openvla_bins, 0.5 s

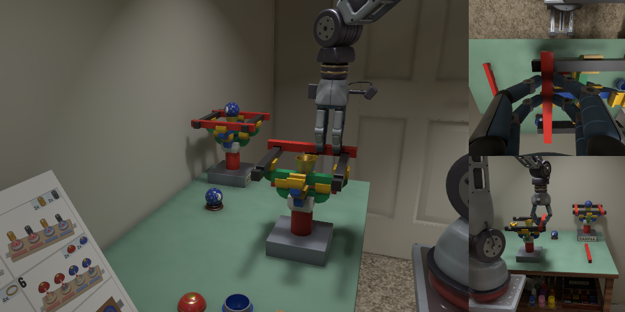R 216 -26 868, 1 95 32, -34 30 -89, 12, tips 18 -13 146, 18 15 146, -18 15 146, -18 -14 146. Base. Camera 1263, -2 -95 -32

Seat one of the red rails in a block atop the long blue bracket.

128 136 130 128 128 128 0 128 125 130 128 132 130 128 132 130 128 124 130 128 128 128
